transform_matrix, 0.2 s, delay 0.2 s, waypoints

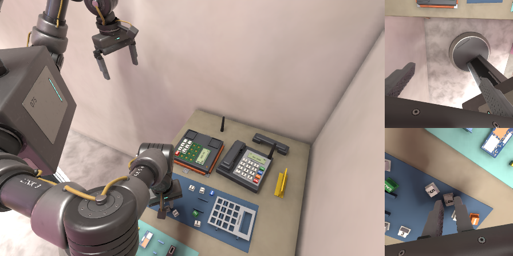R 458 -276 34, 0 0 -100, -99 -12 0, 19. L 375 70 394, 0 0 -100, -76 -65 0, 110. Base. Camera 495 -614 754, 12 69 -71, 98 -19 -1
right matrix: 0.116 -0.993 -0.002 0.458 -0.993 -0.116 0.002 -0.276 -0.002 0.002 -1.000 0.034; gripper: 0.019
left matrix: 0.652 -0.758 -0.001 0.375 -0.758 -0.652 0.003 0.070 -0.002 -0.001 -1.000 0.394; gripper: 0.110
base: 0.000 0.000 0.000

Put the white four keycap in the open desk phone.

right matrix: 0.123 -0.992 -0.002 0.458 -0.992 -0.123 0.004 -0.276 -0.004 0.001 -1.000 0.022; gripper: 0.011
left matrix: 0.660 -0.752 -0.002 0.375 -0.752 -0.660 0.003 0.070 -0.003 0.000 -1.000 0.394
